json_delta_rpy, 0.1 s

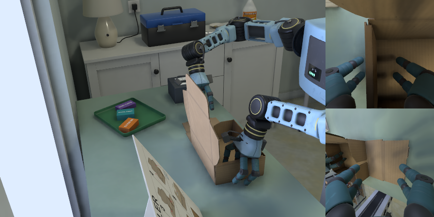R 427 -232 71, 4 54 -84, -7 -83 -55, 84, tips 18 -50 131, 19 50 131, -19 50 131, -19 -50 131. L 454 84 17, 35 -4 -94, -8 -100 1, 65, tips 19 41 125, 19 -40 124, -19 -41 124, -19 37 123. Base. Camera 841 806 661, -22 -86 -46, -96 27 -6

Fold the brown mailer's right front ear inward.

{"right": {"position": {"x": -0.1, "y": -0.5, "z": -0.7}, "rotation": {"roll": 0.0, "pitch": -0.1, "yaw": -0.1}}, "left": {"position": {"x": 0.5, "y": -0.3, "z": -0.3}, "rotation": {"roll": -0.1, "pitch": 0.2, "yaw": 0.1}, "ring": {"ring_x": 0.0, "ring_y": 1.1, "ring_z": 0.7}}}
